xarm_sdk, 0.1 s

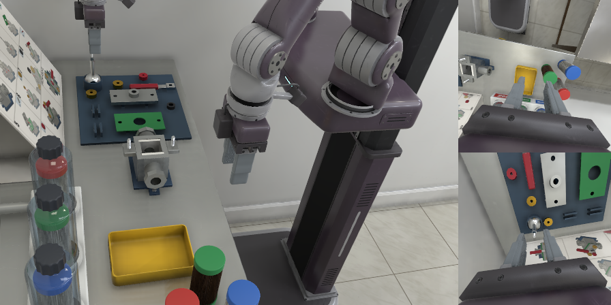R 557 -275 995, 1 0 -100, 0 100 0, 36. L 359 358 1125, 0 -1 -100, -2 100 -1, 40. Base. Camera 607 945 1698, -28 -71 -65, -96 25 14
right.set_servo_cartesian([557.3, -274.7, 995.2, 179.8, 0.3, -179.7])
right.set_gripper_position(328)
left.set_servo_cartesian([359.2, 357.6, 1125.3, -179.6, 0.1, -179.1])
left.set_gripper_position(361)
base.move(0.0, 0.0, 0.0)

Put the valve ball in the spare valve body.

right.set_servo_cartesian([557.6, -274.9, 994.8, 179.8, 0.3, -179.7])
left.set_servo_cartesian([357.5, 365.9, 1113.3, -180.2, -0.3, -179.1])
left.set_gripper_position(389)
base.move(-0.1, 0.0, 0.0)
